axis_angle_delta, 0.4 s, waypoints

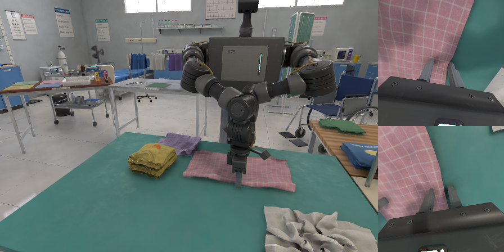R 564 0 794, -5 5 -100, 100 -8 -5, 32. L 383 15 793, 3 -4 -100, -100 8 -3, 35. Base. Camera 1242 -55 1277, -91 -18 -37, -19 98 0

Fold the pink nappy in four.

right position: 0.0 0.0 -0.2; rotation: 0.43 0.90 0.09 0.2
left position: 0.4 0.0 -0.2; gripper: 2.9
base: 0.0 0.0 0.0
